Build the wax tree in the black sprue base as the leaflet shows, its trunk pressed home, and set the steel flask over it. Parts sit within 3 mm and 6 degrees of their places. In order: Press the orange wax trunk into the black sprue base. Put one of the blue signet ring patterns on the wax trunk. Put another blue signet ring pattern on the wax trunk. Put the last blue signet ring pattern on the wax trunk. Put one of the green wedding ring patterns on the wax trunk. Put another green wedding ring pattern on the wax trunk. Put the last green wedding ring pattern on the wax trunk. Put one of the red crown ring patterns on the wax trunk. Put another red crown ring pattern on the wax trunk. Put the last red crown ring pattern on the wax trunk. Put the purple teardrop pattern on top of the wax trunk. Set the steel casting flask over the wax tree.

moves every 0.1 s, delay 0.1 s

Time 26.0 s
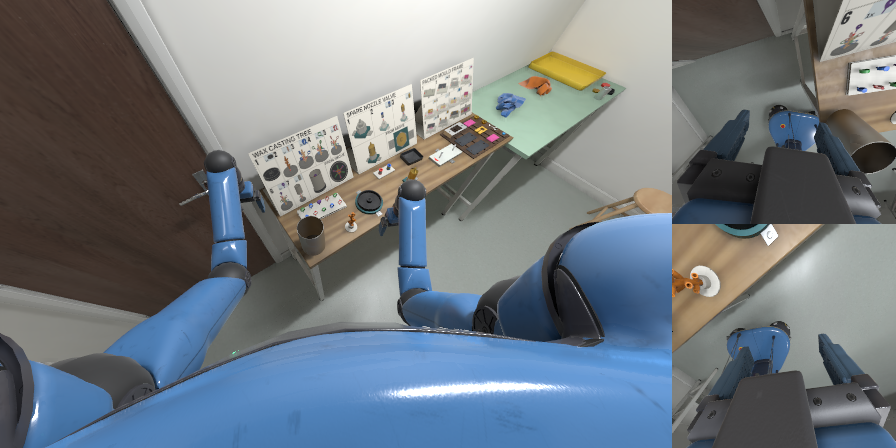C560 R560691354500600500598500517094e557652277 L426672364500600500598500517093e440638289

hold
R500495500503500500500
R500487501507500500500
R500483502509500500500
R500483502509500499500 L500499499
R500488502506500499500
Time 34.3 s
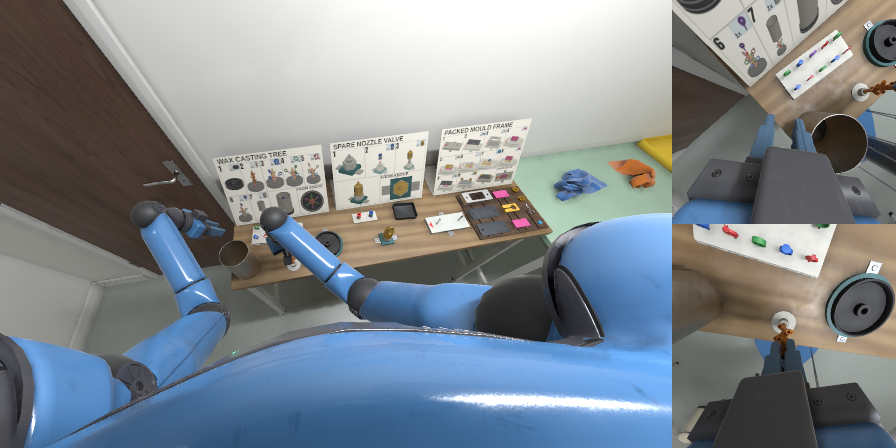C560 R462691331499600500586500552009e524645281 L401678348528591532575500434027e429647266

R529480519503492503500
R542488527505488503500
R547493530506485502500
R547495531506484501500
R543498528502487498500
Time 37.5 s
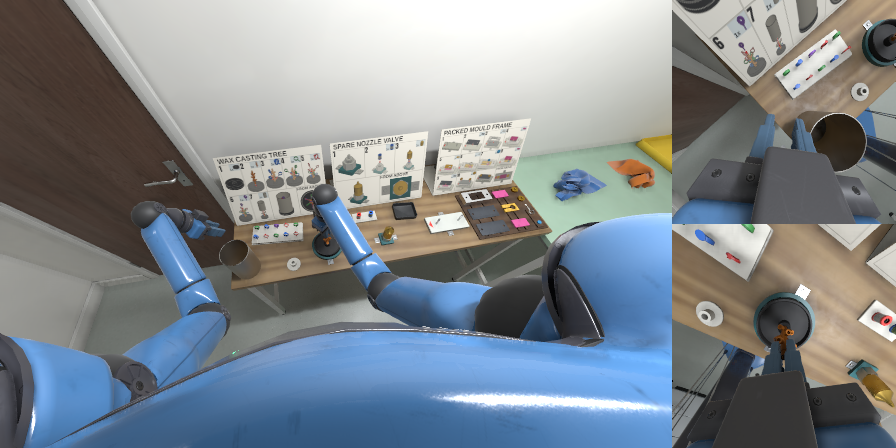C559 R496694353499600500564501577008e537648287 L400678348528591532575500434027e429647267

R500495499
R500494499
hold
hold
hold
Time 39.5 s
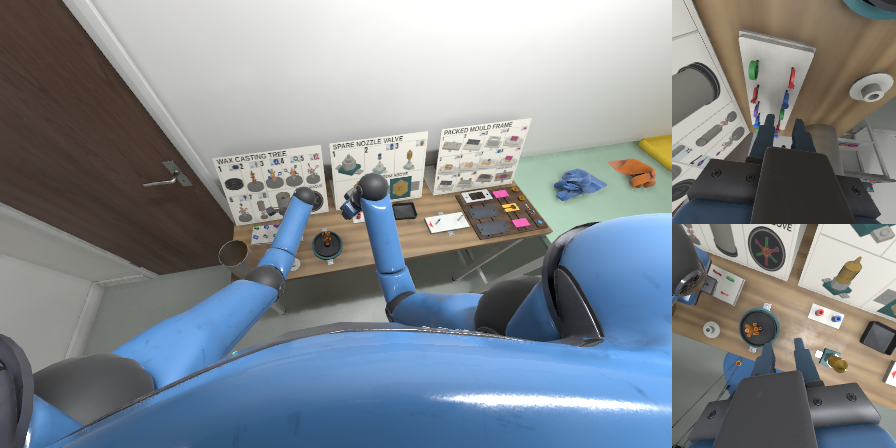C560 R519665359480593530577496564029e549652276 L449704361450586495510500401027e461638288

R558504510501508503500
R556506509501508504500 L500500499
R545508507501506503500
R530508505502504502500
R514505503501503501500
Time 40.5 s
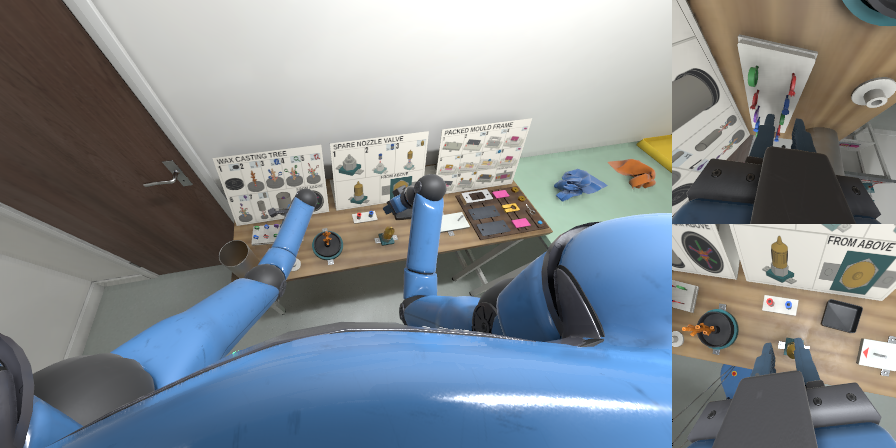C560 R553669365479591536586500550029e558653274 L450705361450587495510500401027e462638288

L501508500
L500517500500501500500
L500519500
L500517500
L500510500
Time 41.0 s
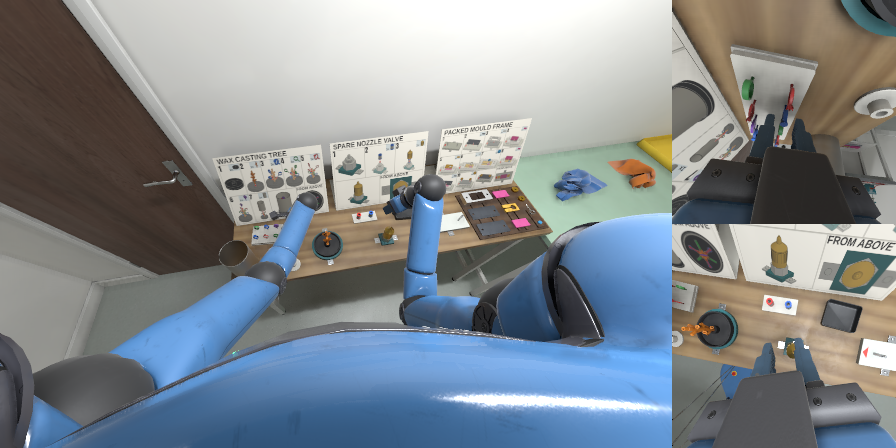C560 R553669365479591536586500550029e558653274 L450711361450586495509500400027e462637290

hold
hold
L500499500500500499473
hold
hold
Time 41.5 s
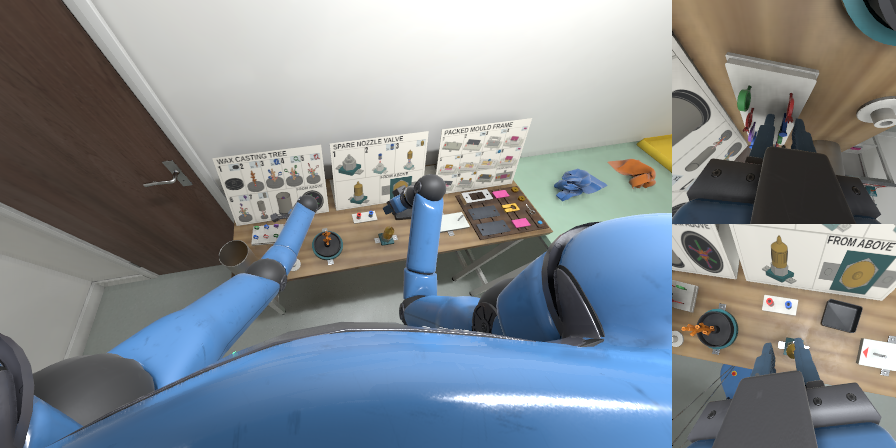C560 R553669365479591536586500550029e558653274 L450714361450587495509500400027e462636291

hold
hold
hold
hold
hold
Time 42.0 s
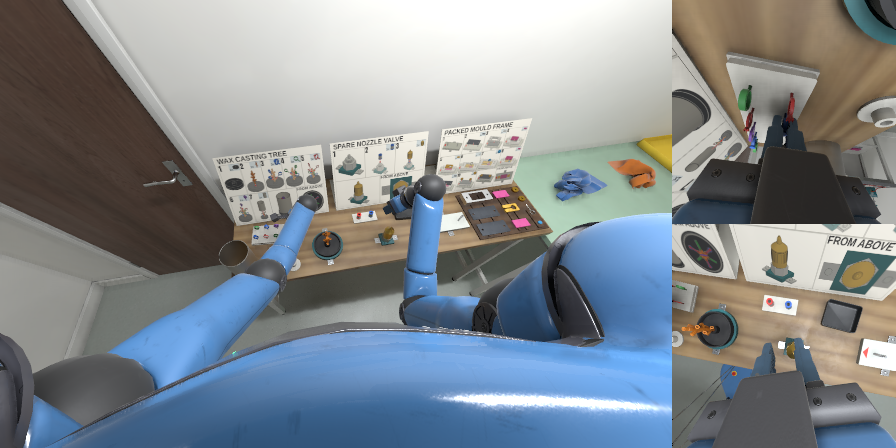C560 R553669365479591536586500550029e558653274 L450714361451587495509500400008e462636291

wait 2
L500489499
L503478499501501499500
L516473498501505491500
L531474496500511482500
L543482494498516472500
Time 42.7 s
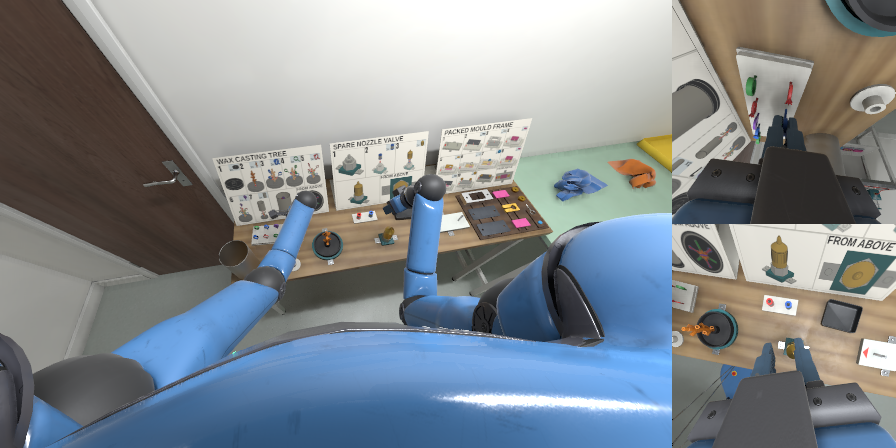C560 R553669365479591536586500550029e558653273 L453706361456590498506500400008e461640285

L549491493496520465500
L551495492494521464500
L550497491493519467500
L539503492495511479500
L525509493498504492500
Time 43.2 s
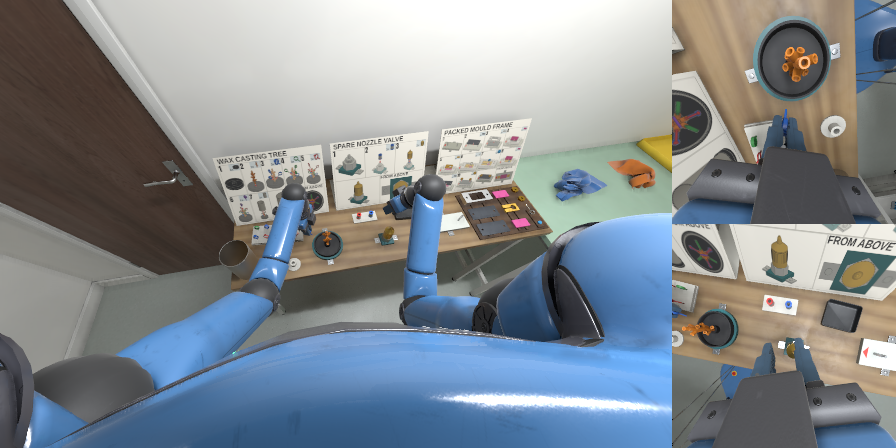C560 R553669365479591536586500550029e558653274 L479700357513599496471500404008e458643281

L513507495499501498500
hold
hold
hold
hold
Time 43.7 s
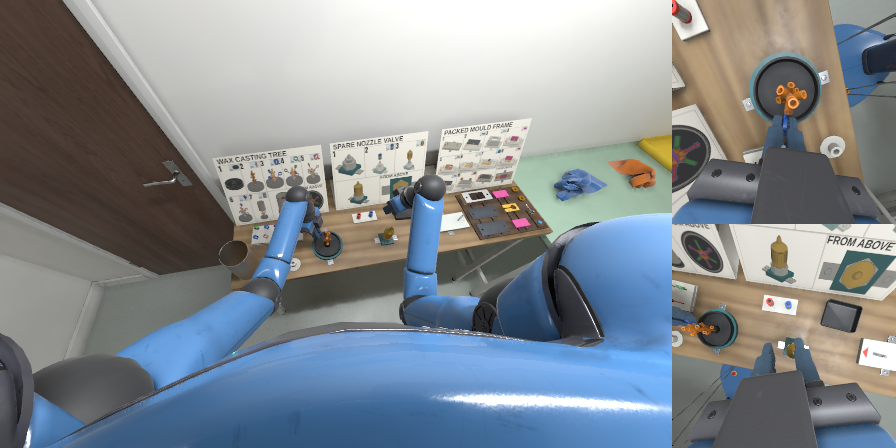C560 R553669365479591536586500550029e558653274 L486702355520598493467500405008e459643281

hold
L503503500
L506506499
L506505499
L504505499
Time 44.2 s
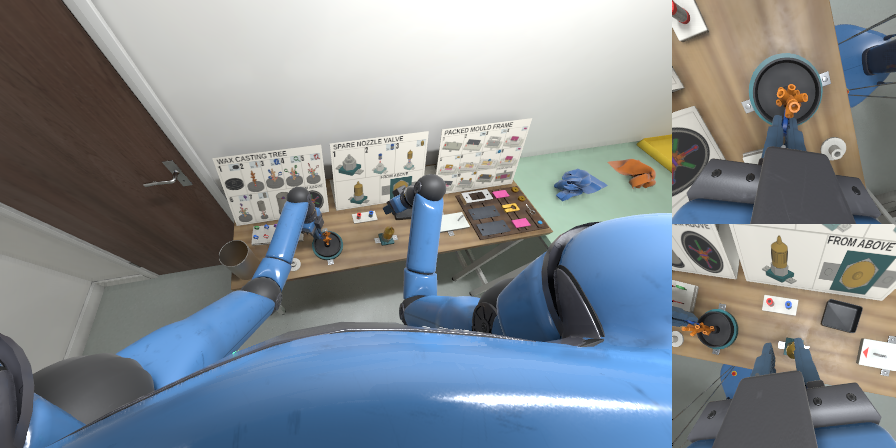C560 R553669365479591536586500550029e558653274 L487704355519598493467500405008e459643281

L504506498
L505506498
L504504499
hold
hold
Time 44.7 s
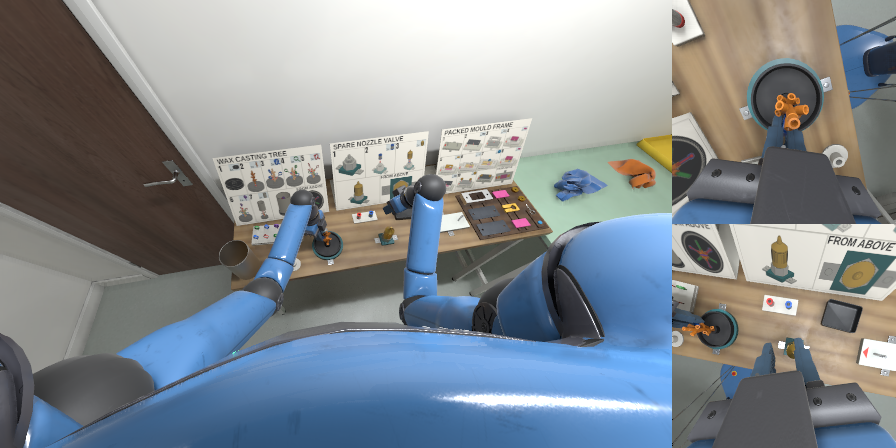C560 R553669365479591536586500550029e558653274 L489706355519598493467500405008e460643281

hold
L501501499500500499518
hold
L501501499500500500500
hold
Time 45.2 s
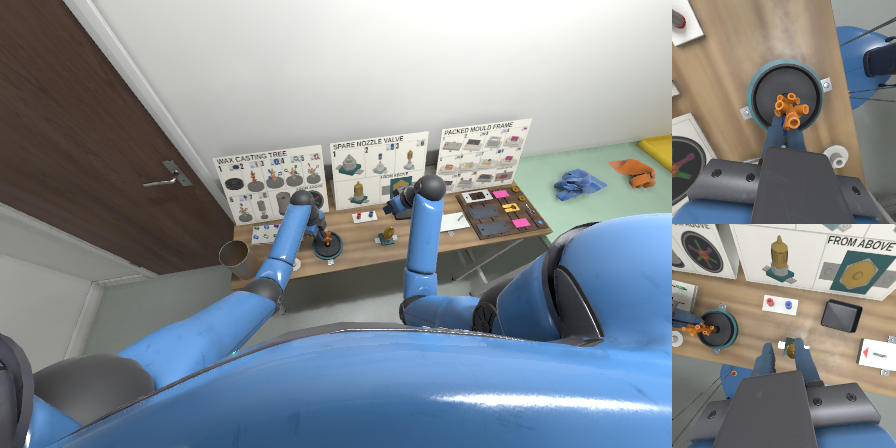C560 R553669365479591536586500550029e558653274 L489706354520598493468500405008e460643281

hold
hold
hold
hold
L496494501
L489484504
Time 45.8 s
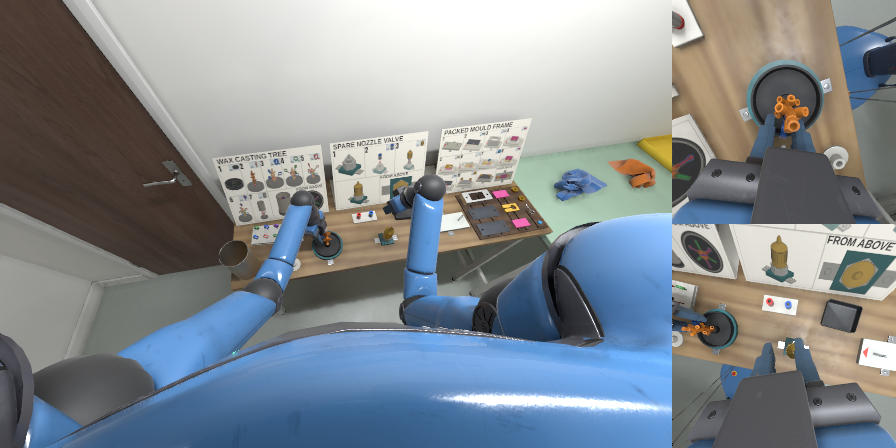C560 R553669365479591536586500550029e558653274 L489707354520598493468500405026e460643280

L475482508501498504500
L457488513503494511500
L444495517505490517500
L438500518505486523500
L436502517505484526500
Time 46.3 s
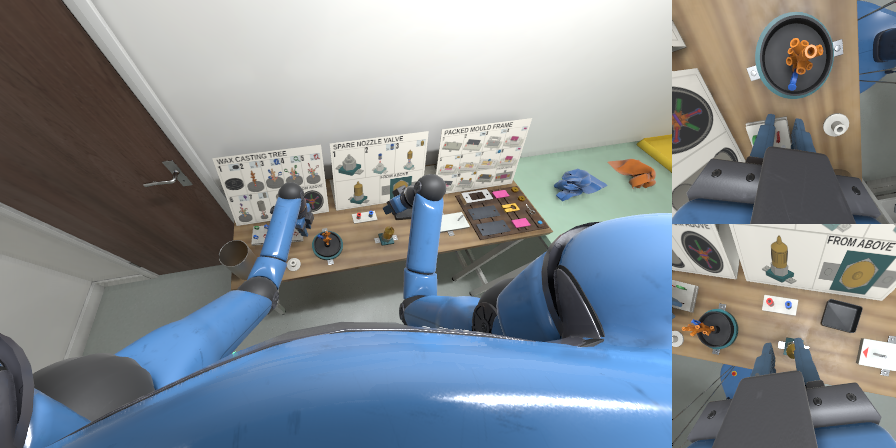C560 R553669365479591536586500550029e558653274 L471700360505600499476500403026e456643281

L436501517504484528500
L437500516502485527500
L439500516500487524500
L451504512500491518500
L469510507500495510500
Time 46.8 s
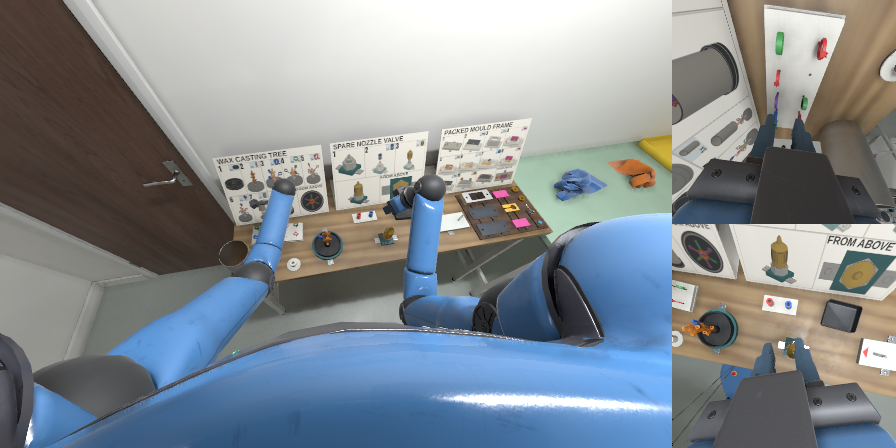C560 R553669365479591536586500550029e558653274 L437701369459591498505499400026e454636291

L485511503500498504500
L495505501
L500501500
hold
hold
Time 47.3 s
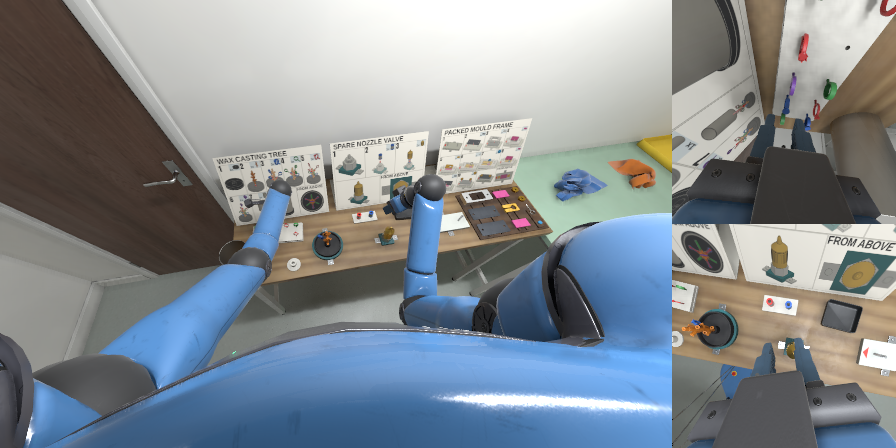C560 R553669365479591536586500550029e558653274 L428705371451587495509500400026e453632297

L500509500
L500518500500500501500
L500520500
L500517500
L500510500
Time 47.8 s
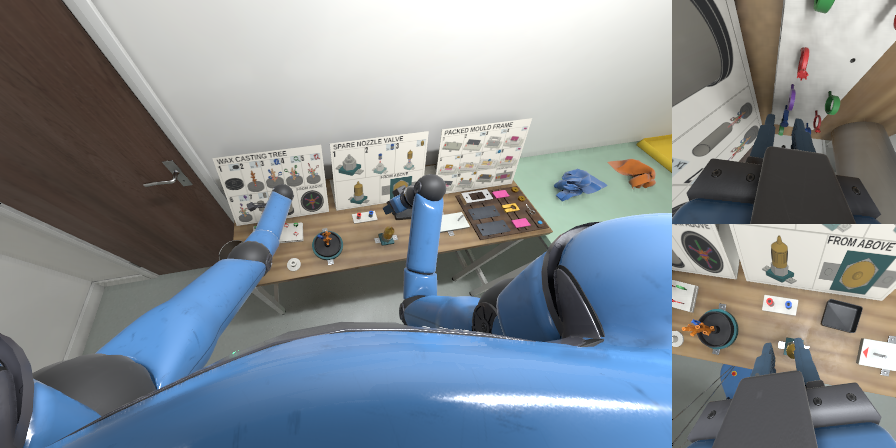C560 R553669365479591536586500550029e558653274 L428711371450586495509500400026e454629300

hold
hold
L500499499500500500474
hold
L500500500
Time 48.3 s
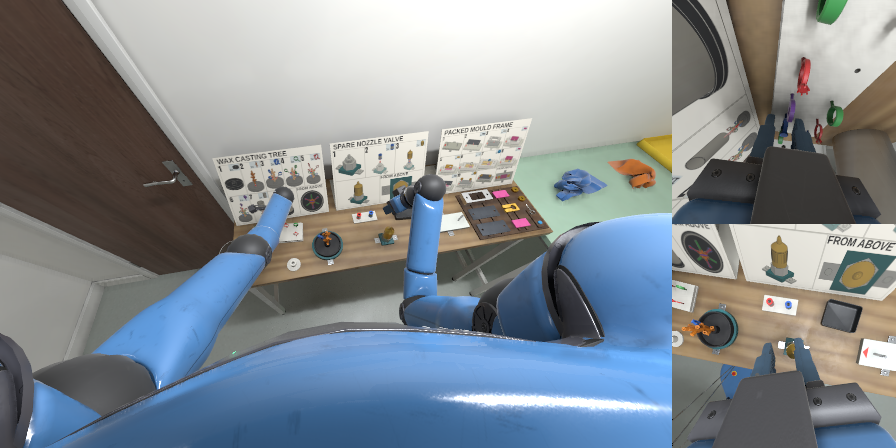C560 R553669365479591536586500550029e558653274 L428714371450586495509500400026e454626302

hold
hold
hold
hold
hold
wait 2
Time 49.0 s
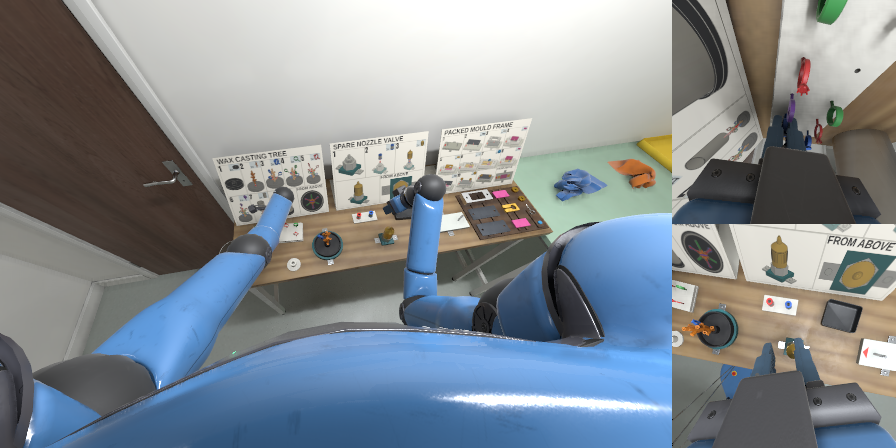C560 R553669365479591536586500550029e558653274 L428714371450586495509500400008e454626303

hold
L500499499
hold
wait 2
L500489500
L503478498500499499500
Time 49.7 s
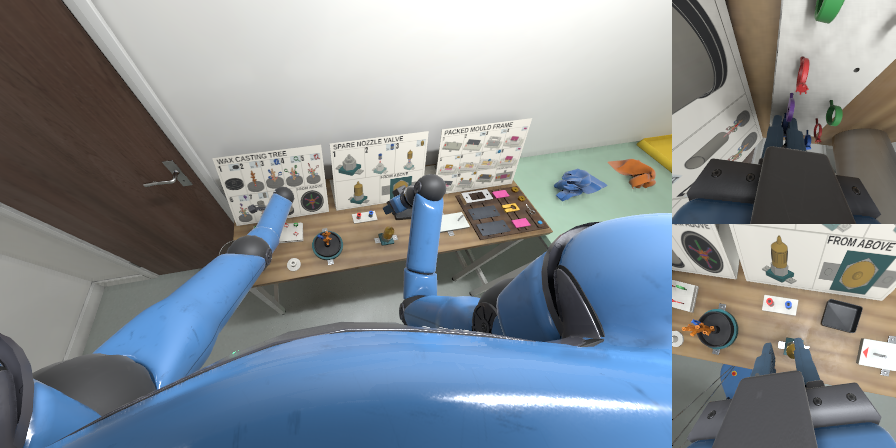C560 R553669365479591536586500550029e558653274 L428714371450586495509500400008e454627302

L516474490501492496500
L532475481501484493500
L547484475503474489500
L557493471505465486500
L558498472507460485500
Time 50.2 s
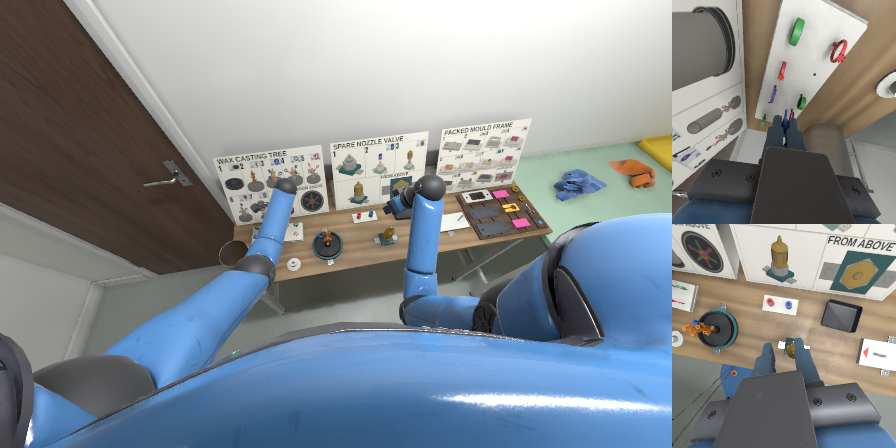C560 R553669365479591536586500550029e558653274 L441702364461592488533502405008e456636292

L555498475510459485500
L553498477513459486500
L551497477515458488500
L552497477516458491500
L553497477517459494500
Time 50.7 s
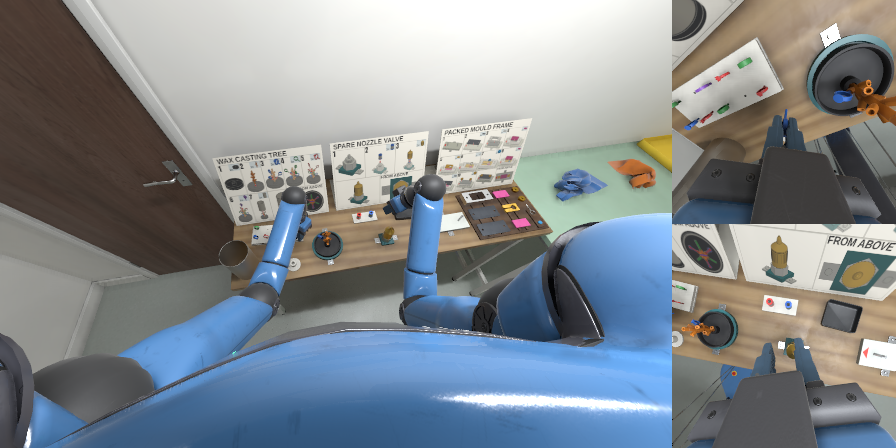C560 R553669365479591536586500550029e558653273 L471701350495600494590502456008e458646275

L553497478516463497500
L549498480514469499500
L533505491509480499500
L516512502504491499500
L506510505501497499500
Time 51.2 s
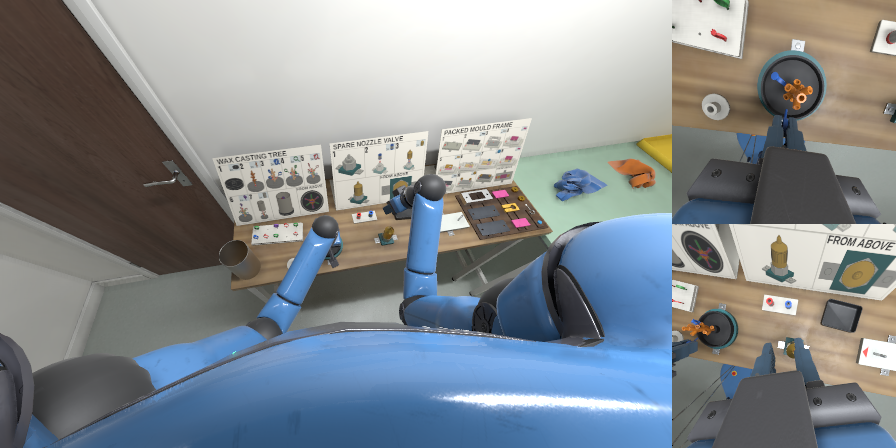C560 R553669365479591536586500550029e558653274 L496700341496598520599501516008e461651259

hold
L499500501500500500500
hold
hold
L499503502
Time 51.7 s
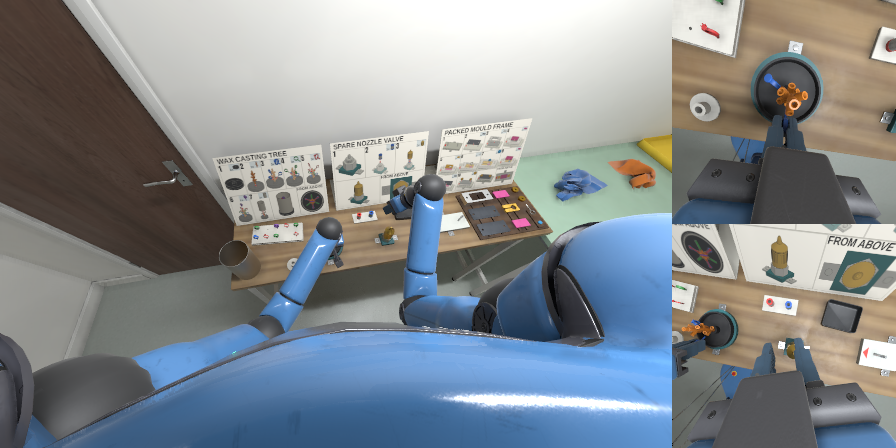C560 R553669365479591536586500550029e558653274 L498703342496598520598500519008e462651260

L498507506
L498509508
L499508508
L499505505
hold
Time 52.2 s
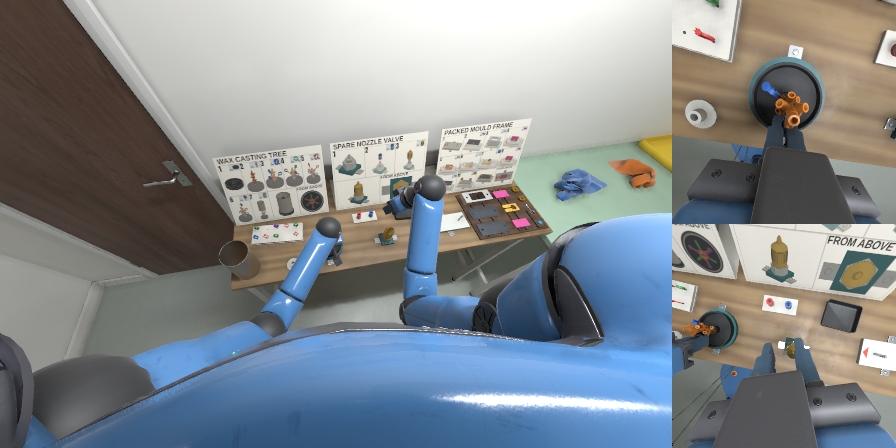C560 R553669365479591536586500550029e558653273 L497706345496598520598500519008e463650262

hold
hold
L500501500500500500519
hold
hold
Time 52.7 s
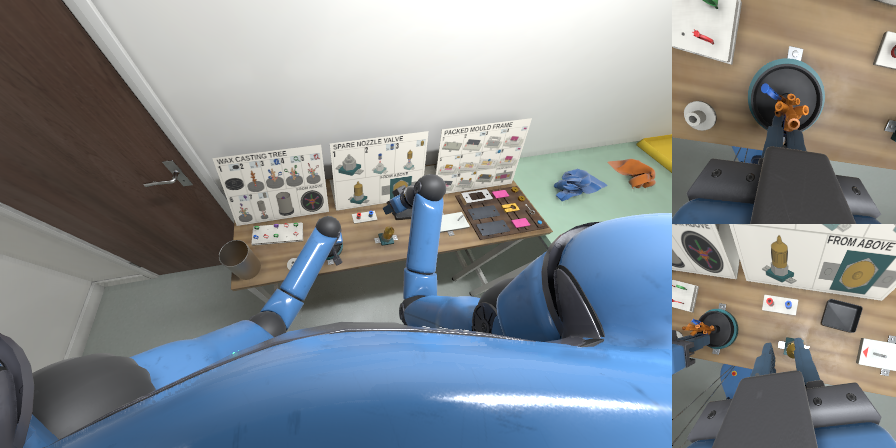C560 R553669365479591536586500550029e558653274 L497707345496598520598500519008e463650262

L500500500
hold
hold
L500498499
L500488493
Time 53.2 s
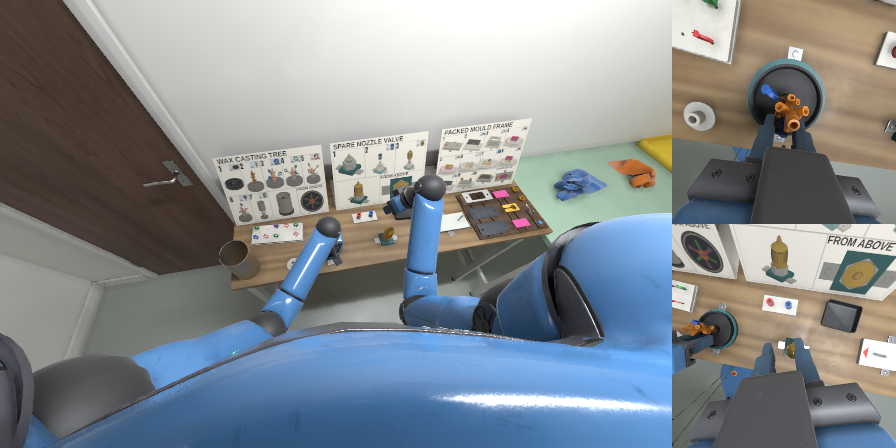C560 R553669365479591536586500550029e558653274 L497707345496598520598500519027e463650262

L497478487499497500500
L482476485494487498500
L464481486488476496500
L451491498487472495500
L444500511487472493500
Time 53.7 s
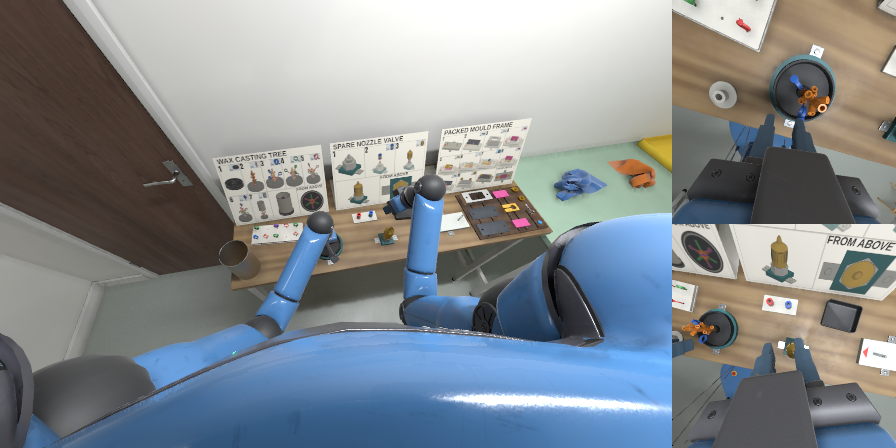C560 R553669365479591536586500550029e558653274 L489697339496599511593499537027e460651260

L442505518487469491500
L444506520488467490500
L446505520489468488500
L446504520491468487500
L445504520493467486500
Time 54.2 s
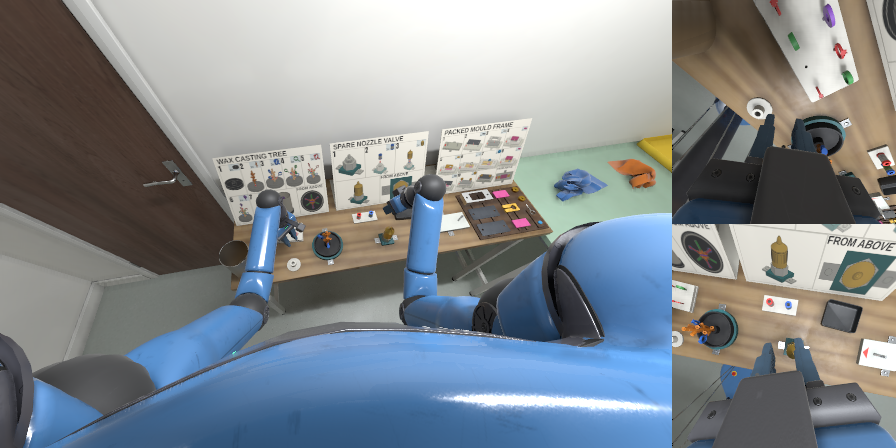C560 R553669365479591536586500550029e558653273 L458699348516598490556500583027e450647274

L445504519495466485500
L445503516498468485500
L447503512500472487500
L462508507500482492500
L479512503500492496500
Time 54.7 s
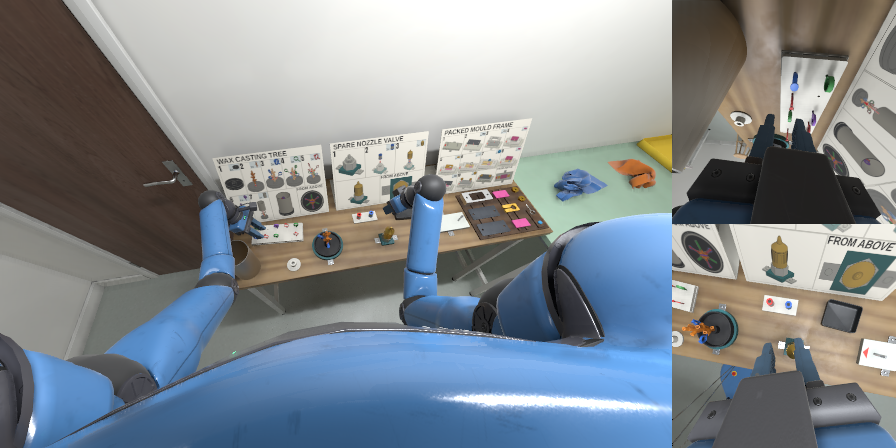C560 R553669365479591536586500550029e558653273 L428701357547588501498500600027e431639283

L492509501
hold
hold
L501500500
L500501500
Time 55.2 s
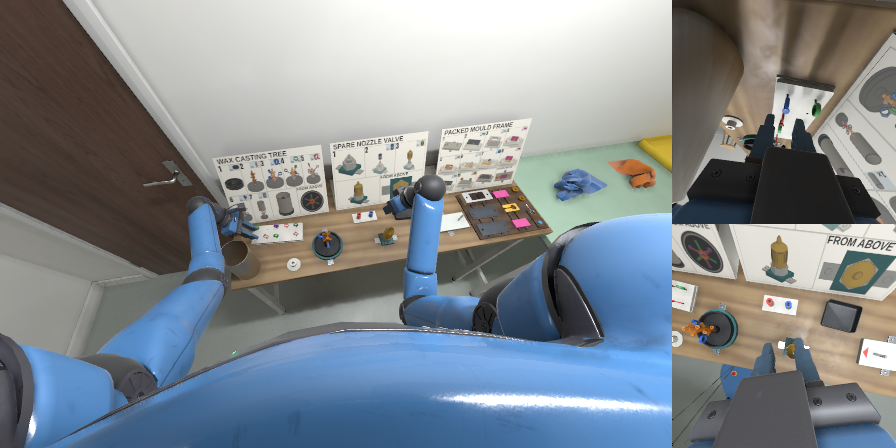C560 R553669365479591536586500550029e558653274 L422705358550587504491500600027e426637285

L500509500500499500500
L500517500
L500520500
L500517500
L499510500501499500500
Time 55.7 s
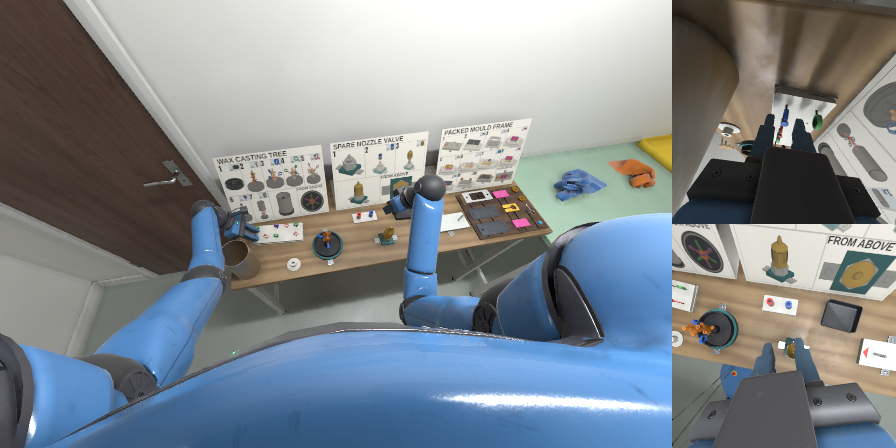C560 R553669365479591536586500550029e558653274 L422711358550586505490501599027e426636287

hold
L500500499
L501499500500500501473
hold
L500500500
